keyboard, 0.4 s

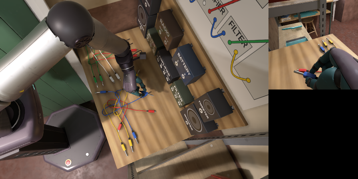R 74 781 238, 62 77 -18, -28 0 -96, 1, tips 17 36 124, 16 59 125, 7 45 62, -10 43 56, -22 42 51. Base. Camera 892, 4 95 30, 100 -4 0

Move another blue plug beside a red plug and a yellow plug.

> a3 r1 w27 q16 x1
